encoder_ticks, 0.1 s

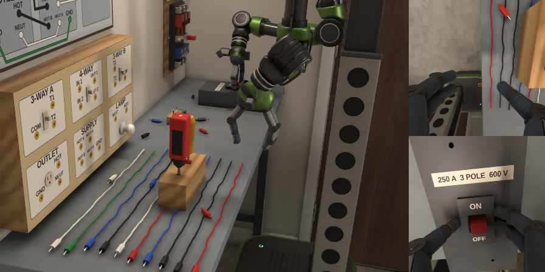R joints 11 -22 117 39 -100 85, 311 -198 928, 0 -1 -100, -1 -100 1, 48, tips 0 -32 145, 12 33 147, -12 33 146. L joints 94 -12 121 42 -109 92, 131 519 1001, 0 5 -100, 99 -12 -1, 60, tips 0 39 146, 12 -38 147, -12 -38 147. Torso joints 782. Base. Camera -35 1703 1492, 22 -90 -38, -97 -25 4
2173,1793,3379,2495,906,3013,48,0,-32,145,12,33,147,-12,33,146,3112,1914,3421,2525,808,3099,60,0,39,146,12,-38,147,-12,-38,147,782,0,0,2048

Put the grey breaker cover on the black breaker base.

2171,1791,3393,2495,896,3023,52,0,-34,145,12,35,147,-12,35,146,3011,1983,3453,2542,797,3267,65,0,42,146,12,-41,147,-12,-40,147,782,0,0,2048
